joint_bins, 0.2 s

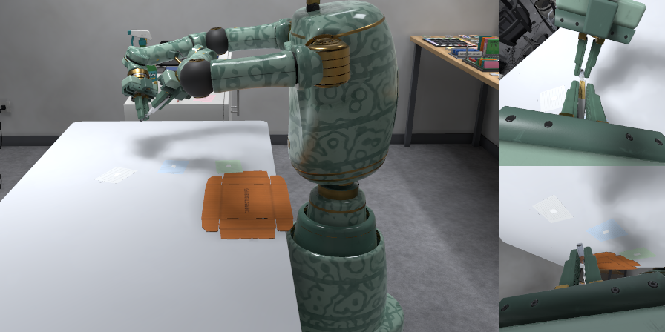R joints 93 28 -90 56 156 -89 83, 606 -113 899, -17 67 -72, -65 -62 -43, 10. L joints 96 7 -93 101 66 -92 71, 554 -89 943, 68 -24 -69, -66 -62 -43, 12. Torso joints 255. Base. Camera 307 1592 1405, -2 -93 -37, -100 2 0

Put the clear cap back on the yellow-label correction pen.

128 128 128 128 128 128 128 1 126 127 127 124 125 131 125 1 128 128 128 128
